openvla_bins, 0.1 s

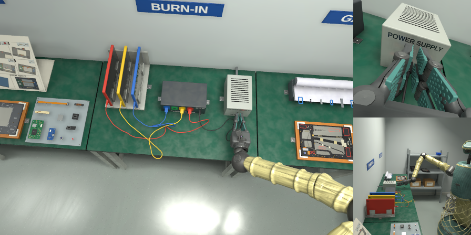R 293 8 1309, 7 -79 61, 100 7 -3, 10. Base. Camera 1306, 0 -34 -94

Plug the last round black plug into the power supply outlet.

128 126 129 128 128 128 1 128 128 128
